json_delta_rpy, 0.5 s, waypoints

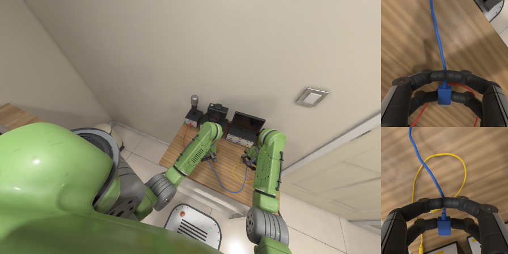R 486 -156 59, -1 -1 -100, 44 90 -1, 0, tips 18 -6 130, 18 4 130, -18 15 129, -18 -17 130. L 427 85 49, -1 1 -100, -69 73 1, 0, tips 19 7 130, 18 -3 130, -18 -15 130, -18 16 130. Base. Camera 102 31 746, 56 26 -79, 42 -91 0

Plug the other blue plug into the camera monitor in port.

{"right": {"position": {"x": 9.5, "y": 6.4, "z": 0.8}, "rotation": {"roll": 0.3, "pitch": -0.6, "yaw": 4.4}, "thumb": {"thumb_x": 0.2, "thumb_y": 23.6, "thumb_z": -22.9}, "index": {"index_x": 0.0, "index_y": -34.7, "index_z": -38.2}, "middle": {"middle_x": 0.0, "middle_y": -36.0, "middle_z": -33.1}, "ring": {"ring_x": 0.0, "ring_y": 37.7, "ring_z": -33.5}}, "left": {"position": {"x": 74.5, "y": -28.0, "z": -10.9}, "rotation": {"roll": -0.5, "pitch": -0.6, "yaw": -35.9}, "thumb": {"thumb_x": -0.3, "thumb_y": -25.3, "thumb_z": -24.0}, "index": {"index_x": 0.0, "index_y": 35.8, "index_z": -39.1}, "middle": {"middle_x": 0.0, "middle_y": 36.7, "middle_z": -33.6}, "ring": {"ring_x": 0.0, "ring_y": -37.1, "ring_z": -33.6}}, "base": {"forward": 0.2, "left": 0.0, "turn_left": 0.0}}
